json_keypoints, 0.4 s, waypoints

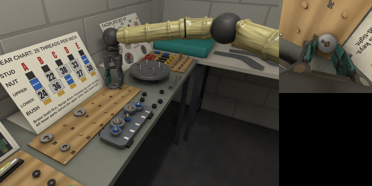R 989 -219 22, 0 0 -100, 92 39 0, 55. Camera 356 402 509, 51 -67 -53, -79 -61 1
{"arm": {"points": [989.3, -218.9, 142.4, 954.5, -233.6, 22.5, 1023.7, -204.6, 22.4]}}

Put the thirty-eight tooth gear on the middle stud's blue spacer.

{"arm": {"points": [965.4, -201.6, 201.1, 935.8, -214.9, 81.1, 995.4, -188.4, 81.2]}}
